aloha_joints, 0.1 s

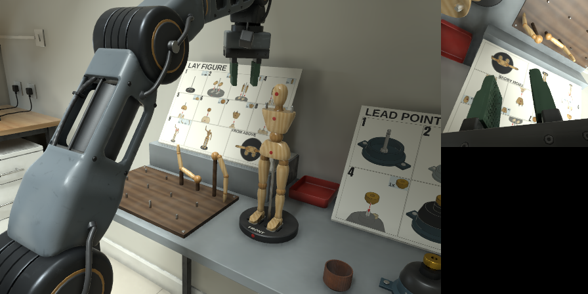R joints -11 27 48 3 101 -36, 553 107 317, 6 6 -100, -74 67 0, 36. Torso joints 328. Base. Camera -28 -338 387, 72 63 -31, 67 -75 3
[-0.195, 0.472, 0.845, 0.048, 1.756, -0.630, 0.38, 0.328, 0.000, 0.000, 0.000]

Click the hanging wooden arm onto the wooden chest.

[-0.241, 0.478, 0.960, 0.060, 1.647, -0.841, 0.38, 0.328, 0.000, 0.000, 0.000]
